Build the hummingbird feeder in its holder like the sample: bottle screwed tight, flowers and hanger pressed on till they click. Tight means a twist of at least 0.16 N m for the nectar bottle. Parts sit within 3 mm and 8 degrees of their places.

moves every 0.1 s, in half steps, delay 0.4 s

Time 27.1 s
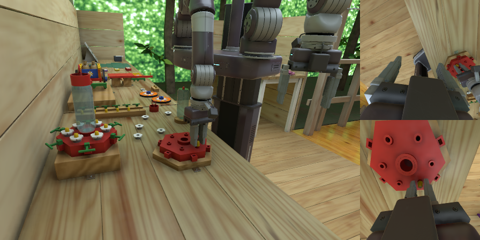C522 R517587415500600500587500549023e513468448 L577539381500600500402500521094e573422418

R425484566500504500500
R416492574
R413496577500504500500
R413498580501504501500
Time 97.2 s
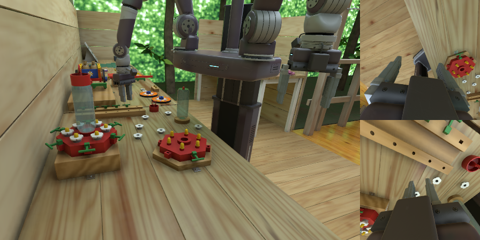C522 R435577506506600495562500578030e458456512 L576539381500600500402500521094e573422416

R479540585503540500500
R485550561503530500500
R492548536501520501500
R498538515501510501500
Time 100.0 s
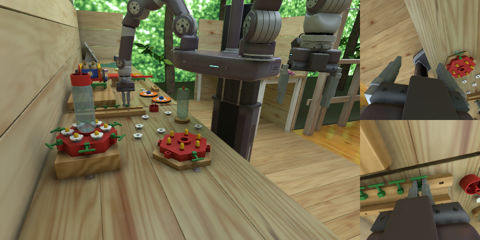C522 R426595538502600493595500532013e448473537 L576539381500600500402500521094e573422416

R503430497e526444490
R502428487500490500500
R506436471500478497500
R509450441500464497500
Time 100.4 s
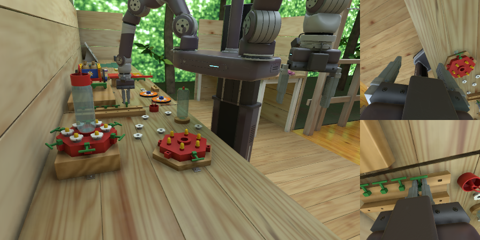C522 R427591538502600493595500532013e449470537 L576539381500600500402500521094e573422416

R512462414500452500500
R516476398500442500500
R518486391500436500500
R518494388497430500500
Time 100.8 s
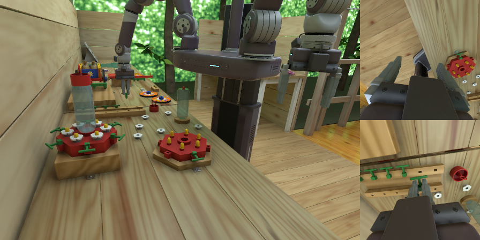C522 R427577534503600494591500542013e455458533 L577539381500600500402500521094e573422416

R518498388497424500500
R519500389497422500500
R519500389499420501500
R522498392499420501500
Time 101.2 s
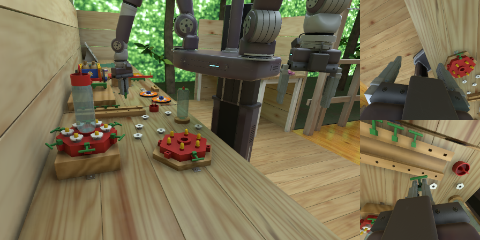C522 R431573513505600497566499575013e457453520 L577539381500600500402500521094e573422416

R526498397499420501500
R531500403497418500500
R537500406497418500500e529510445
R542500409497418500500e534512448 Le500502506
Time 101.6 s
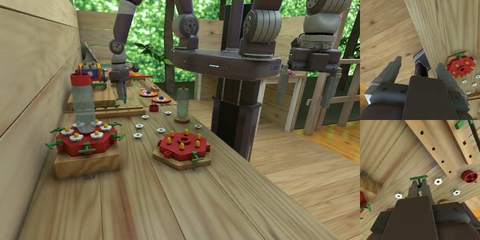C522 R435573490505600500516499599013e460453505 L576539381500600500402500521094e573422416

R548498412497418500500
R555498417497420500500
R559498421497420500500
R568500426497418500500
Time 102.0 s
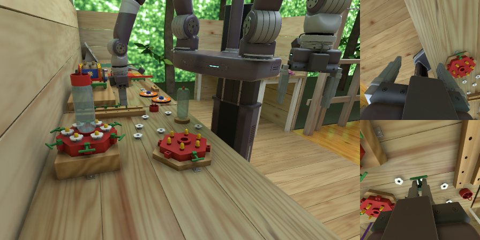C522 R441573470504600503459499591013e464455492 L576539381500600500402500521094e573422416

R573500432497418500500
R580500437496418498500
R583498443497418497500
R589498450499418499500
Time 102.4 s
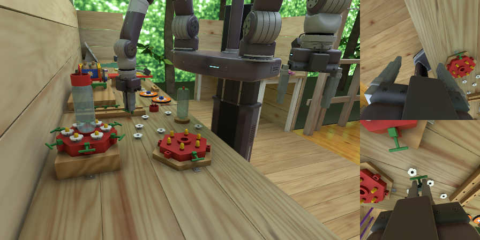C522 R453572453501600504416499554013e472456482 L577539381500600500402500521094e573422417

R595500456499420499500
R602500461497418497500
R607500464497418497500
R608498468497422497500
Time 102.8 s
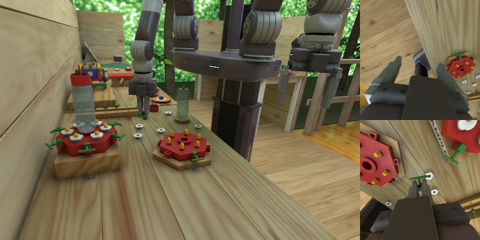C522 R469572440499600503400499499013e482457474 L577539381500600500402500521094e573422417

R611498468497422497500
R611500468499426496500
R608502468499432496500e560518489 Le500498500
R607506470497438497500
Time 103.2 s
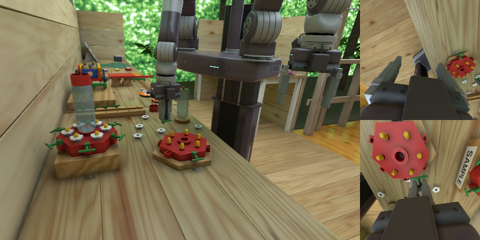C522 R490573432498600502417499445013e495457469 L577539381500600500402500521094e573422417

R605510471499442499500
R589516474500452497500 L500498503
R569522481500466497500
R537532491497482497500
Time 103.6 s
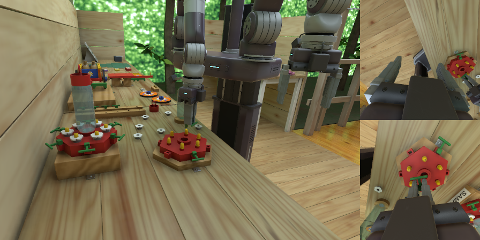C522 R513573425499600501454500411013e508459466 L577539381500600500402500521094e573422417

R516540497
R504542502499498499500
R501534501
R499520501
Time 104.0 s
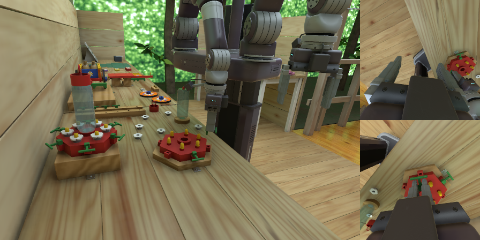C522 R529577420499600501482500402013e518465463 L577539381500600500402500521094e573422417

hold
hold
hold
hold
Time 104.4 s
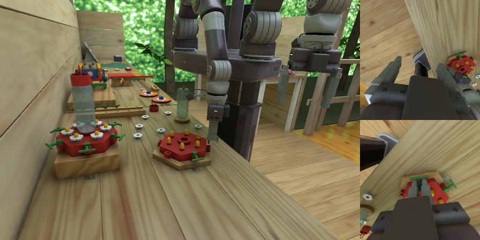C522 R530585420500600500484500401013e520471461 L577539381500600500402500521094e573422417

hold
R501498501
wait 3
R500502503
R503504503
R503506503
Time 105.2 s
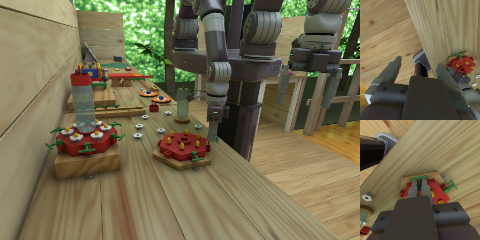C522 R530585420500600500484500401013e520472460 L577539381500600500402500521094e573422417

R501506501
R499510501
R499514501
R500510503
R500504503
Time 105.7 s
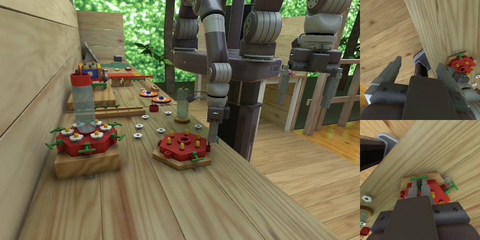C522 R531586420500600500484500401013e520473460 L577539381500600500402500521094e573422417

hold
hold
R500510503 Le501494489
R500520503
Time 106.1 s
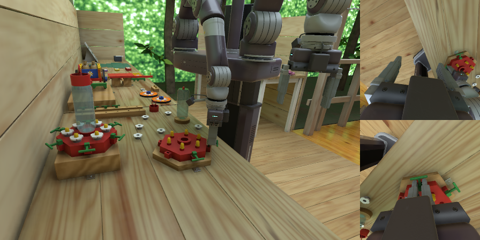C522 R531589420500600500484500401013e520475460 L577539381500600500402500521094e573422417

R500516503
hold
R500502503
hold
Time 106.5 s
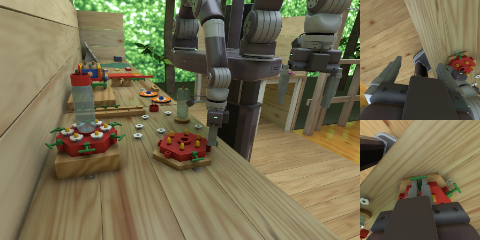C522 R531590420500600500484500401013e520475459 L577539381500600500402500521094e573422416

R500502503500500500511
hold
hold
hold
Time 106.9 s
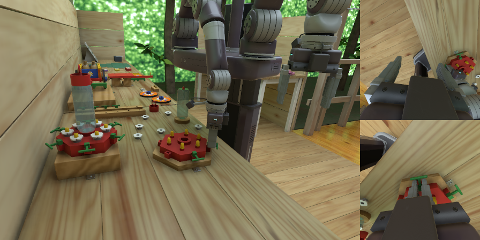C522 R531591420500600500484500401013e521477459 L577539381500600500402500521094e573421415

R499496501
R499486501
R497472503500502500500
R488456508500512500500
R474444515500524500506
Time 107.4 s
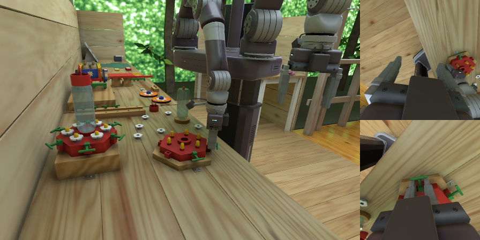C522 R531592420500600500484500401024e521477459 L577539381500600500402500521094e573421416

R444448531500538500500
R420458542501550501500
R401474551501562501500
R395486553501568501500
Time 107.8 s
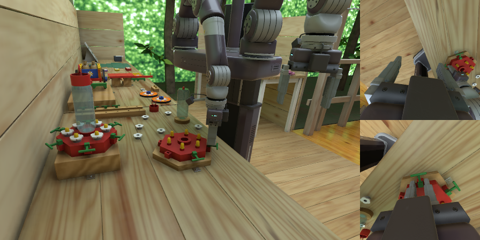C522 R530587421500600500481500402024e520473460 L577539381500600500402500521094e573421416

R393494555501574501500
R396498555503578503500
R397500556503582503500
R397500559504584502500
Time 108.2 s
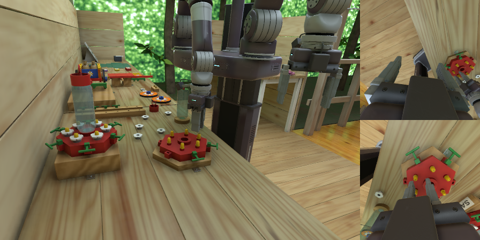C522 R515578428500600500449500414030e511462465 L577539381500600500402500521094e573421416

R403498559501584501500
R407500561503584503500
R411500563504584502500
R415500564503584500500
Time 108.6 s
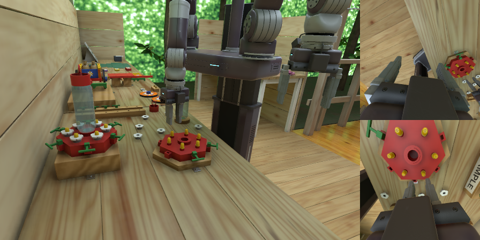C522 R493577438500600501411500453030e497458469 L577539381500600500402500521094e573421415

R418498567501584501500
R421498570501584501500
R425500575503584500500e450502547
R429500577503584500500
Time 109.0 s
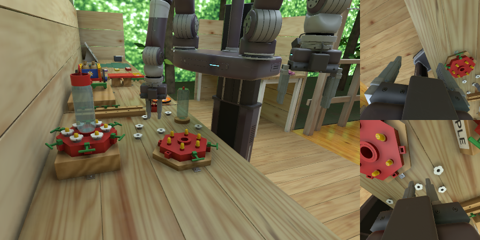C522 R474578450501600503401501511030e484457475 L577539381500600500402500521094e573421415

R430500578503586500500
R433498581503586500500
R437500585503584500500
R439500588503584500500
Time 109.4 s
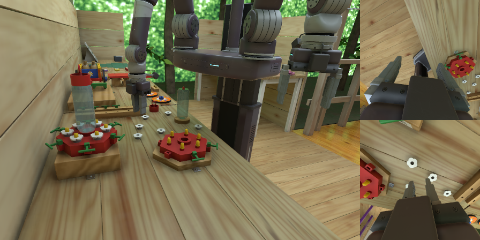C522 R457577464503600502424501565030e472456484 L577539381500600500402500521094e573421416

R443500593501584499500
R446500596501584499500
R446500602501584499500
R446500604503584500500
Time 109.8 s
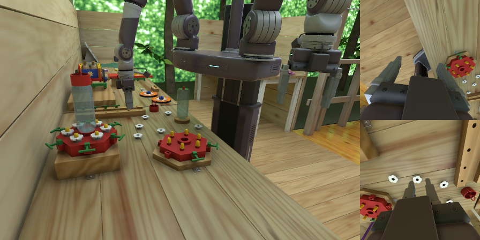C522 R443577480505600500475501597030e463456495 L577539381500600500402500521094e573422416

R447502606503580500500
R445504607500576500500
R447512606500570500500
R449524602503566500500
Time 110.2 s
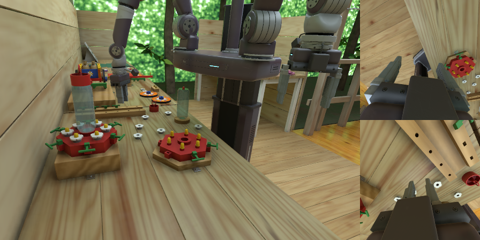C522 R432577499506600497534501594030e455456509 L577539381500600500402500521094e573422416

R458540585503556500500
R468552563501546501500
R482550537501530501500
R492540518501516501500e494542511 Le501500499
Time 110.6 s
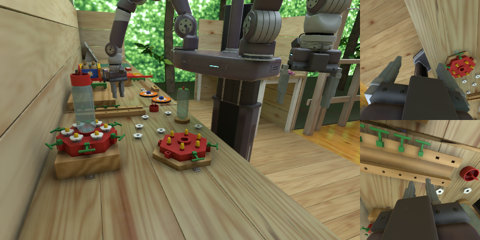C522 R421578520505600493577501563030e449459524 L577539381500600500402500521094e573422416

R498522504
R501508501
hold
hold
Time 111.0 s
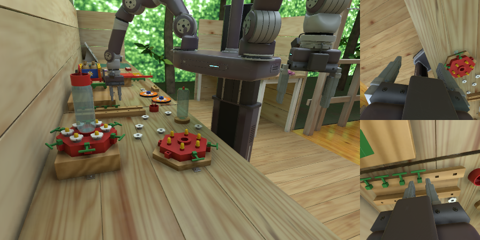C522 R414588534503600492594500535030e444469533 L576539381500600500402500521094e573422416

hold
hold
hold
R502508496
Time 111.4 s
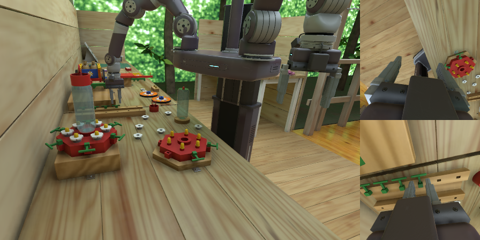C522 R413591534502600493595500533030e444472533 L576539381500600500402500521094e573422416

R502516493499500499500
R502520496
R501518499
R501512499
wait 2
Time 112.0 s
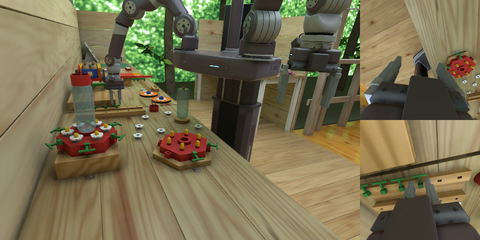C522 R413593534503600492595500533030e443474533 L577539381500600500402500521094e573422416

R503498500500500500470
hold
hold
hold
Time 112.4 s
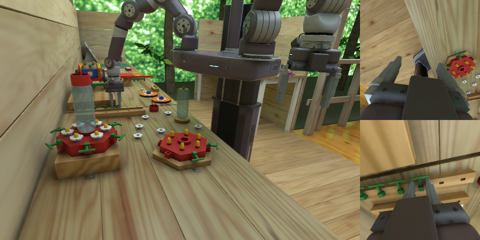C522 R413595533503600492595500533030e443476533 L576539381500600500402500521094e573422416

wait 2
R501482501
R501464501
R501442501
R503428497
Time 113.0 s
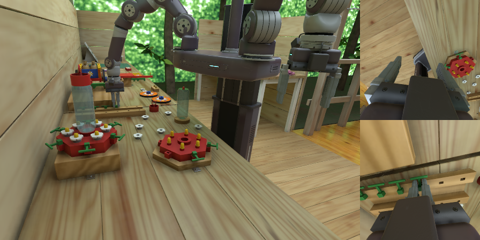C522 R413595533503600492595500533013e443476533 L576539381500600500402500521094e573422416

R508428488500494500500
R517436474500488500500
R533450450500478500500
R545460428500470500500
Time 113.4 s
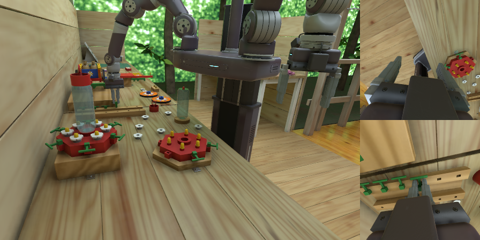C522 R413589533503600492595500533013e444470533 L576539381500600500402500521094e573422416

R555474411500464500500
R558486406500460500500
R561494403500456500500
R560498404500454500500
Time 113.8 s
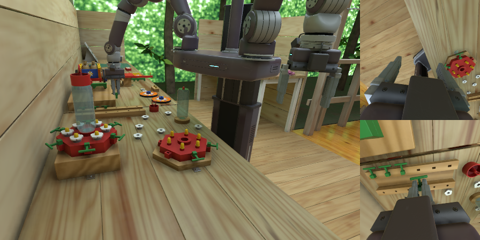C522 R417576528503600493591500540013e450458528 L576539381500600500402500521094e573422416

R561500406499452499500
R561500403499450499500
R560498402499448501500
R561500403499448501500
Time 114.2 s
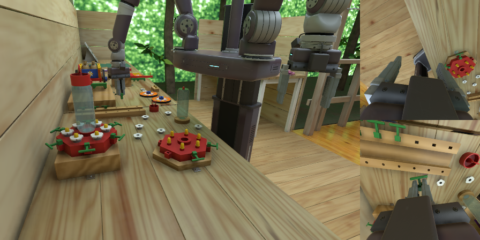C522 R428572509503600496577500564013e456452516 L577539381500600500402500521094e573422416

R561500403500446500500
R560500404500446500500
R558498406497446500500e546508446 Le501500499
R558498406497446500500
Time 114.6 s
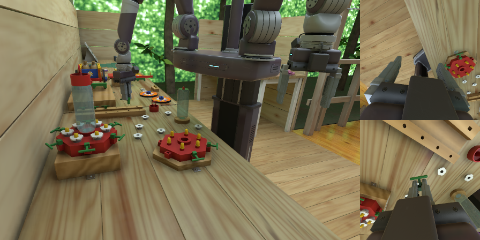C522 R441572489504600498550500587013e462451502 L577539381500600500402500521094e573422416

R558498403497446500500
R558500403497448500500
R560500402497448500500
R558500403499448501500
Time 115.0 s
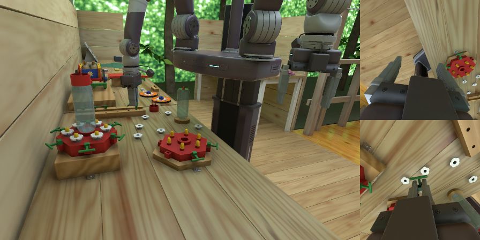C522 R453572469503600501514499599013e470451489 L577539381500600500402500521094e573422416

R558500403499450501500
R560500402497452500500
R560500402497454500500
R560500402497456500500
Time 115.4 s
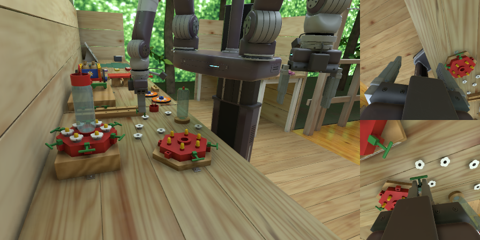C522 R465572449502600501476499597013e480454477 L577539381500600500402500521094e573422416

R558504403497460500500
R555508408497466500500
R547516423497472500500
R536522444497480500500
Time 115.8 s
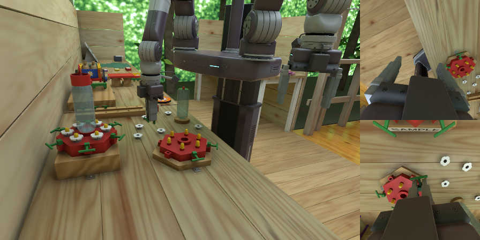C522 R477572429500600502445499584013e488458467 L577539381500600500402500521094e573422416

R520534469
R508540488497496500500
R501542499
R500534500
